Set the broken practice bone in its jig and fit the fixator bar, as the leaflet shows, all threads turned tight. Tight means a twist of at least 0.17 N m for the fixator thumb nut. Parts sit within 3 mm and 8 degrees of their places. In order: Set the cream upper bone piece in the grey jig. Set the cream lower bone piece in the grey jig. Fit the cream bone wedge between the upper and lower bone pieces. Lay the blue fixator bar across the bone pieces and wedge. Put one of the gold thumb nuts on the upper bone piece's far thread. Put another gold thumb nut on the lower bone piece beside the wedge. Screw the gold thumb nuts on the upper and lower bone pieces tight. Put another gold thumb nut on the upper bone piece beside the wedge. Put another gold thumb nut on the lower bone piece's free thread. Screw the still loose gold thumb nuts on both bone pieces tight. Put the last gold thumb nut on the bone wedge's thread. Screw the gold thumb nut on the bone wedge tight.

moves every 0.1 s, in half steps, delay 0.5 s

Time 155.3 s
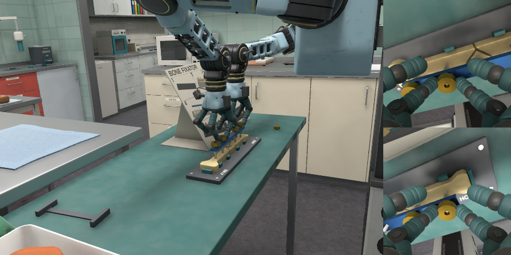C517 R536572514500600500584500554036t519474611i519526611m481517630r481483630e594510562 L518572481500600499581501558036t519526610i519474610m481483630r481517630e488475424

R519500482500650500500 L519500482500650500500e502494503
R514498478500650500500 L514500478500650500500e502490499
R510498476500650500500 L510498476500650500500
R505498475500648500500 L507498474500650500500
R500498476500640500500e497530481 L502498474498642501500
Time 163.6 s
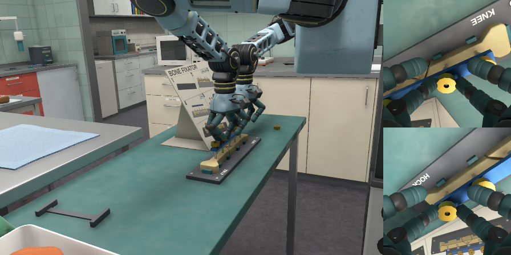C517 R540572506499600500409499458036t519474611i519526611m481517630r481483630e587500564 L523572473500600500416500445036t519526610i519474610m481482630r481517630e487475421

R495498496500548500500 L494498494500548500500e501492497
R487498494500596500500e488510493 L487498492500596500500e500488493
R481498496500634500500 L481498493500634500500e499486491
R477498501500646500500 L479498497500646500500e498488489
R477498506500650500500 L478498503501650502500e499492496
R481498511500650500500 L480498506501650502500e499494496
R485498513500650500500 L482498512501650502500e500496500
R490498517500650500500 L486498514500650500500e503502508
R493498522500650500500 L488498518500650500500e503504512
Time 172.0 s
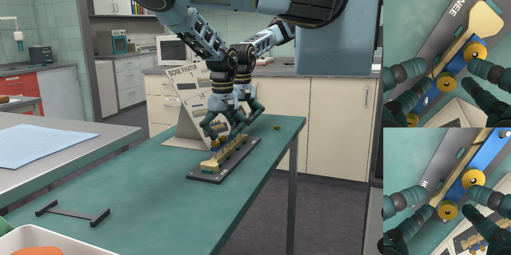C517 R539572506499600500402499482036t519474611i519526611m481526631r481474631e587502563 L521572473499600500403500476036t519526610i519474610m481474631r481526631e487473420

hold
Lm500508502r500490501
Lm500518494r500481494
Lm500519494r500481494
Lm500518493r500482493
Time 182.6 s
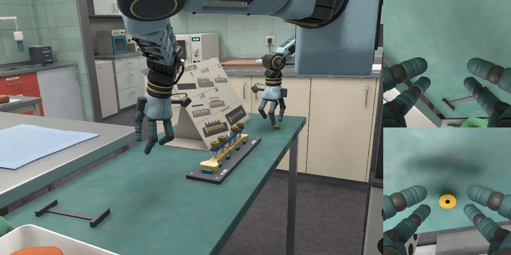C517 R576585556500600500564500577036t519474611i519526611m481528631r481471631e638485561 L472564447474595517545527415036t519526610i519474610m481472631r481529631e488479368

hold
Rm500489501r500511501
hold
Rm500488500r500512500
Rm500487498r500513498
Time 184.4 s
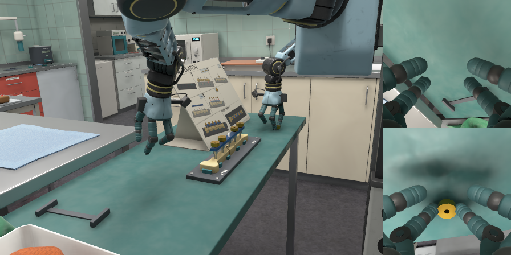C517 R576588556500600500564500577036t519474611i519526611m481517633r481482633e637487562 L472564447474595517545527415036t519526610i519474610m481472631r481529631e488479368

R392468421499392498500
R381488416500384500500e379610535
R379496410500380500500e363606525
R383498405501378502500
R390498398500376500500
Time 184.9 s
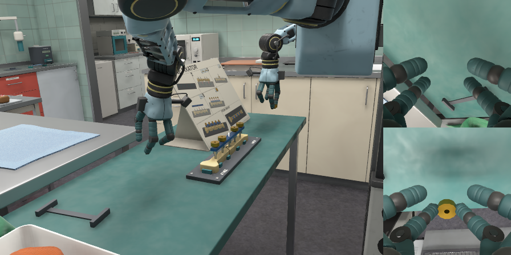C517 R570566551499600501546500589036t519474611i519526611m481517633r481482633e641480560 L472563446474595517545527415036t519526610i519474610m481472631r481529631e488479368

R410498384500376500500
R430498371500376500500
R451498359499376503500
R465498355499378503500
R472498355498382501500
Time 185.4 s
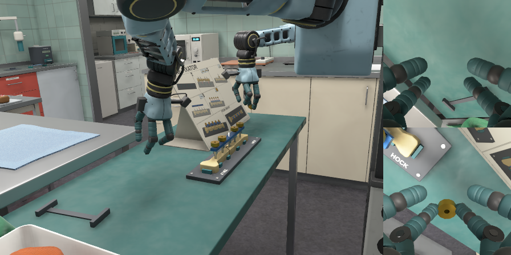C517 R546563533500600500465500594036t519474611i519526611m481517633r481482633e618500566 L472564447474595516545527415036t519526610i519474610m481472631r481529631e488479368

R476500360500386500500
R479500372500396500500
R482500391500412500500
R488498428498442501500
R497498463497470499500
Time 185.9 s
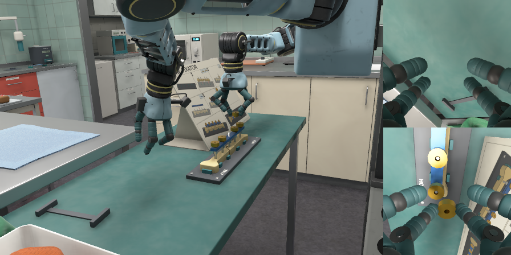C517 R533563506500600501405500531036t519474611i519526611m481517633r481482633e590512561 L472564446474595517545527415036t519526610i519474610m481472631r481529631e488479368

hold
hold
hold
hold
hold
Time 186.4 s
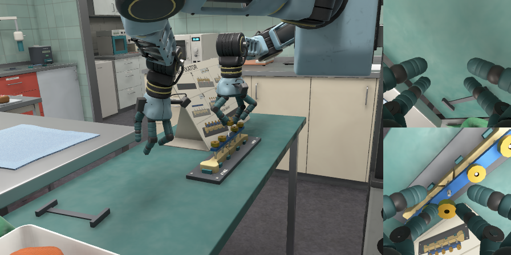C517 R528563483500600501405500468036t519474611i519526611m481517633r481482633e569514548 L472564446474595517545527415036t519526610i519474610m481472631r481529631e488479368

hold
R502500503 L504500502
hold
hold
hold
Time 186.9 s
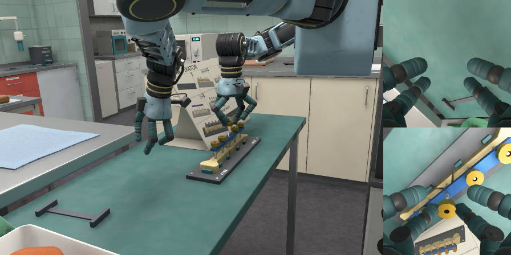C517 R528563483500600500406500466036t519474611i519526611m481517633r481482633e568514548 L472564446474595517545527415036t519526610i519474610m481472631r481529631e488479368

L503498501
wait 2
R503510501
R502518503
R502524503
R501522504
R501520502
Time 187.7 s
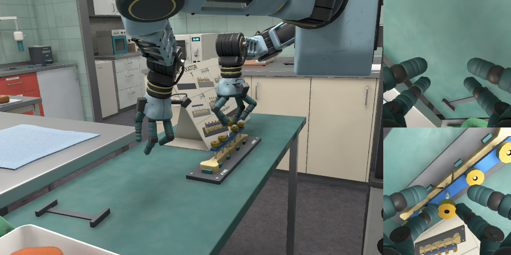C517 R528564483500600500406500466036t519474611i519526611m481517633r481482633e568514548 L472564447474595517545527415036t519526610i519474610m481472631r481529631e488479368

R501516502
R503514501
R503514501
R503512501
R503510501
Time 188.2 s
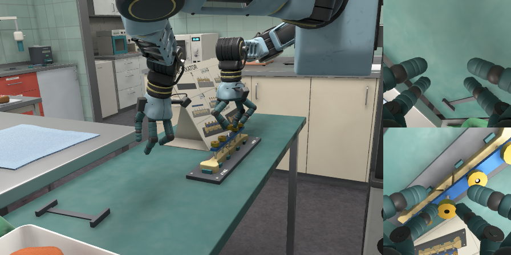C517 R528567484500600500406500466036t519474611i519526611m481517633r481482633e569515548 L472564447474595517545527415036t519526610i519474610m481472631r481529631e488479368

hold
hold
hold
R494500499498550501500
R486500500498598501500
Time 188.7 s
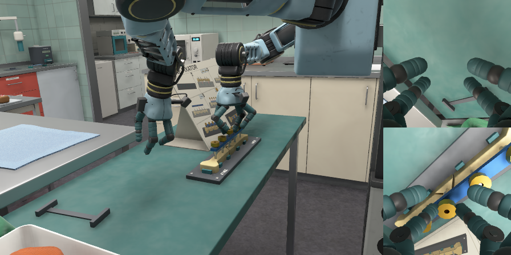C517 R528570484500600500406500466036t519474611i519526611m481517633r481482633e570516548 L472564447474595517545527415036t519526610i519474610m481472631r481529631e488479368

R479500502500638500500e509538477
R477500506500650500500
R481502511500654500500
R482500517501654502500
R486500519501654502500e520536484
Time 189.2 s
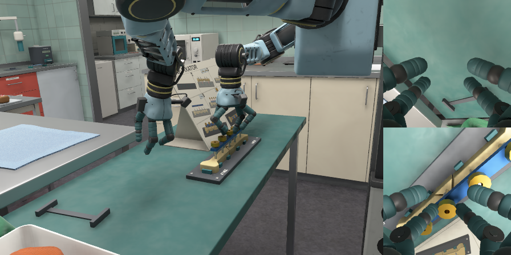C517 R528571484500600500402500478036t519474611i519526611m481517633r481483633e570516548 L472564447474595517545527415036t519526610i519474610m481472631r481529631e488479368

R491500523501654502500e517522493
R495500525501654502500e518518498
R501500526501652502500e516502509
R507500524501652502500e518504509
R510500522501654502500e517498515
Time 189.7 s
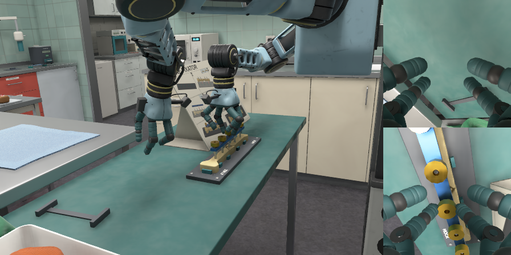C517 R523571485500600500434500575036t519474611i519526611m481517633r481482633e572524543 L472564447474595517545527415036t519526610i519474610m481472631r481529631e488479368

R515500519500654500500e519500514
R518500517498654501500e519502511
R522500512498654501500e519502511
R524500508500654500500e521506505
R526500502500654500500e514502507
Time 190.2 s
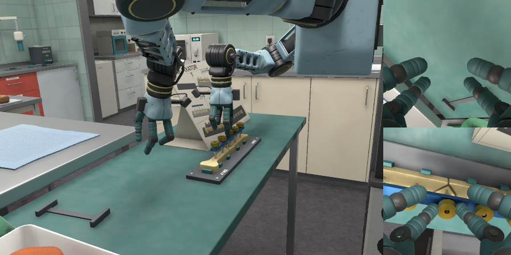C517 R522571490500600500537500593036t519474611i519526611m481517633r481482633e576527543 L472564447474595517545527415036t519526610i519474610m481472631r481529631e488479368

R525500495500654500500e511502505
R523502492500654500500e504498507
R522500486499654498500e501500502
R518500483499654498500e496498498
R513500479499654498500e492500496
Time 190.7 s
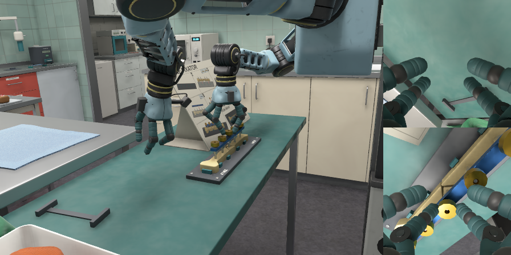C517 R526571493499600500600501509036t519474611i519526611m481517633r481483633e580527546 L472564447474595517545527415036t519526610i519474610m481472631r481529631e488479368

R509500477500654500500e492506488
R504500478500646500500e495520479
R502500484500604500500
R502500492500558500500
hold
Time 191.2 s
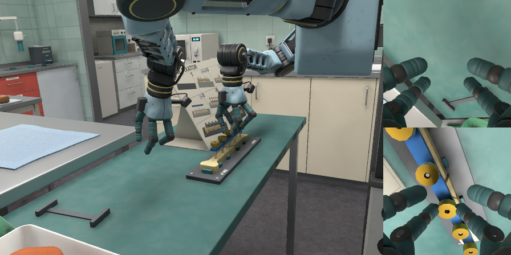C517 R530571491500600500553500415036t519474611i519526611m481517633r481483633e582528546 L472564447474595517545527415036t519526610i519474610m481472631r481529631e488479368

hold
hold
hold
Rm500512500r500488500
hold
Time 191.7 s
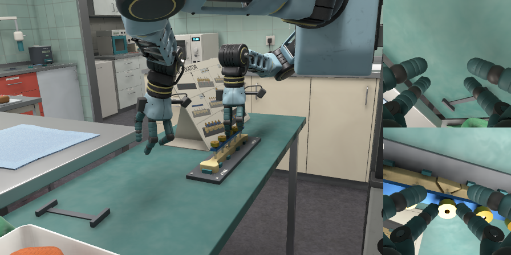C517 R531571487500600501477500403036t519474611i519526611m481517633r481483633e581530543 L472564447474595517545527415036t519526610i519474610m481472631r481529631e488479368

Rm500511499r500489499
R502500499
Rm500500499r500500499
Rm500498499r500502499
Rm500497499r500503499
R503500501
hold
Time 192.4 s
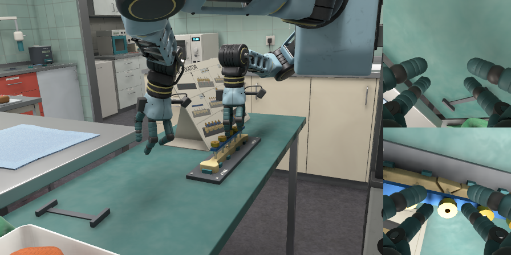C517 R531571487500600501476500403036t519474611i519526611m481527633r481473633e581530543 L472564447474595517545527415036t519526610i519474610m481472631r481529631e488479368

hold
R503498508500454500500
R503496515500406500500
R500496522500368500500
R497496524500358500500
R493498522500356500500
R489500519500356500500
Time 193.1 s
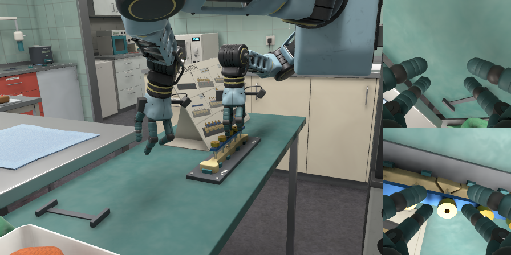C517 R531571487500600501476500403036t519474611i519526611m481526631r481474631e581531543 L472564447474595517545527415036t519526610i519474610m481472631r481529631e488479368

R484500516500354500500
R482498512500354500500
R480498506500354500500
R479498502500354500500
R481500496500354500500
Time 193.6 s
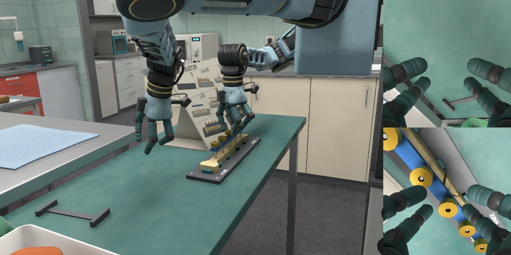C517 R530571491499600500555500416036t519474611i519526611m481526631r481474631e579523549 L472564447474595517545527415036t519526610i519474610m481472631r481529631e488479368

R480500492500354500500
R484498487501356502500
R484498484499356503500
R489498481498356501500
R493500478500354500500
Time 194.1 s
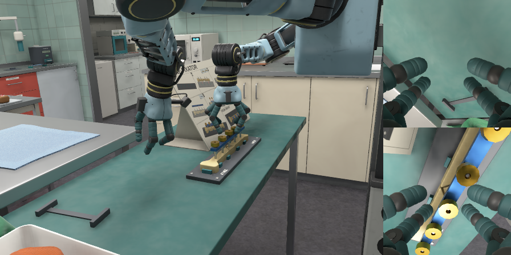C517 R526571493500600500600500505036t519474611i519526611m481526631r481474631e575515552 L472564447474595517545527415036t519526610i519474610m481472631r481529631e488479368

R500500478500354500500
R504500478500354500500
R508498480498354501500
R513498479498354501500
R518498483498354501500
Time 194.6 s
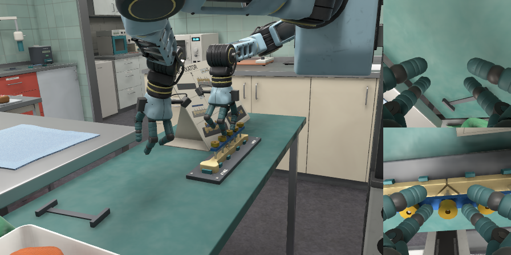C517 R522571490500600500546500589036t519474611i519526611m481526631r481474631e569509551 L472564447474595517545527415036t519526610i519474610m481472631r481529631e488479368

R522500486500356500500
R522500490500356500500
R524500493500356500500
R525502498500354500500
R524502503500362500500
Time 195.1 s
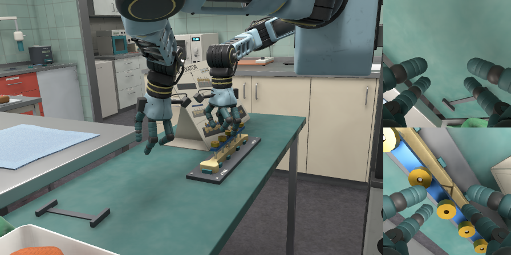C517 R522571486500600500446500584036t519474611i519526611m481526631r481474631e564504549 L472564447474595517545527415036t519526610i519474610m481472631r481529631e488479368

R518502505500400500500
R509502503500446500500
R506500501
hold
hold
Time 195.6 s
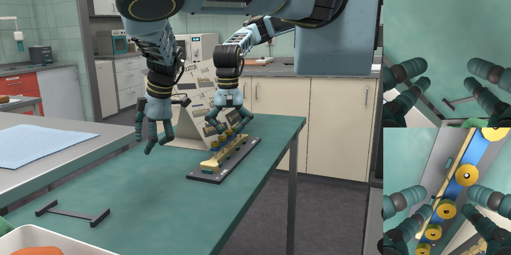C517 R526571484500600500400500496036t519474611i519526611m481526631r481474631e562499549 L472564447474595517545527415036t519526610i519474610m481472631r481529631e488479368

hold
Rm500490501r500510501
Rm500481494r500519494
Rm500481494r500519494
Rm500482493r500518493
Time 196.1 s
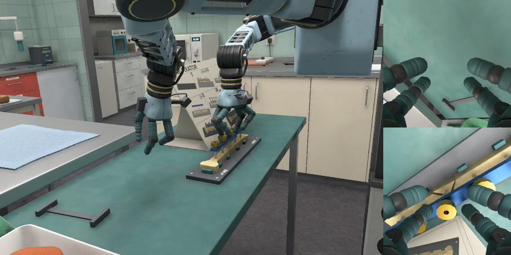C517 R528572484500600500411500454036t519474611i519526611m481526631r481474631e562497550 L472564447474595517545527415036t519526610i519474610m481472631r481529631e488479368

Rm500482493r500518493
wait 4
R494498499500548500500
R486498497500598500500
R480498499500638500500
R477498501500650500500
R478498507500654500500
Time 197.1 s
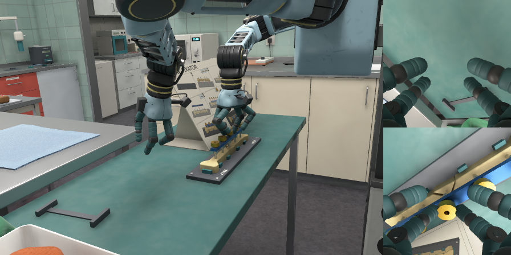C517 R528572484500600500411500454036t519474611i519526611m481516630r481483630e562497550 L472564447474595517545527415036t519526610i519474610m481472631r481529631e488479368

R481498511500654500500
R484500516501654502500
R489498519501654502500
R493498522501654502500
R497500524500656500500
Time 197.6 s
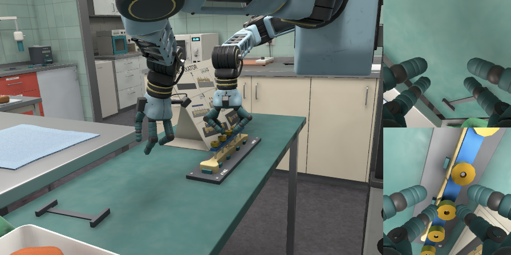C517 R525572484501600500404501527036t519474611i519526611m481516630r481482630e562501549 L472564447474595517545527415036t519526610i519474610m481472631r481529631e488479368

R504498524500656500500
R508498523500654500500
R514498522500654500500
R518500519500654500500
R522498514500654500500
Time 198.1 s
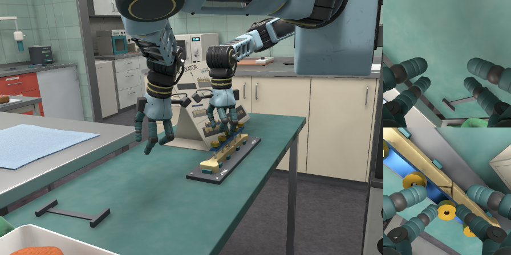C517 R522572488500600500481500598036t519474611i519526611m481516630r481483631e565506549 L472564447474595517545527415036t519526610i519474610m481472631r481529631e488479368

R524498510502654499500
R525498505500654500500
R526500499500656500500
R525500495500656500500
R524500489499656498500
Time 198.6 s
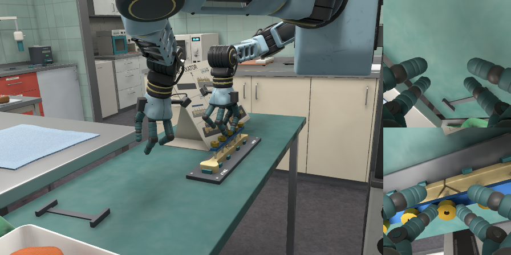C517 R523572492500600499579501561036t519474611i519526611m481516630r481483631e571512552 L472564447474595517545527415036t519526610i519474610m481472631r481529631e488479368

R520498484499654498500
R517498482499654498500
R512498478500654500500
R507500478500646500500
R505500482500606500500
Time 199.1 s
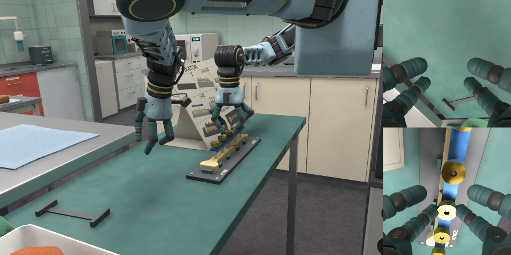C517 R528572493499600500590501456036t519474611i519526611m481516630r481483631e577519551 L472564447474595517545527415036t519526610i519474610m481472631r481529631e488479368

R503498491500558500500
hold
hold
hold
hold
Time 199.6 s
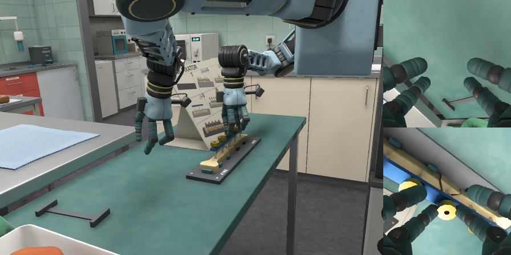C517 R531572489500600500504500400036t519474611i519526611m481516630r481483631e581528546 L472564447474595517545527415036t519526610i519474610m481472631r481529631e488479368

Rm500511500r500489500
Rm500510499
Rr500490499
R503500501m500508500r500493500
Rm500502501r500499500
Rm500500501r500502501
Rm500498501
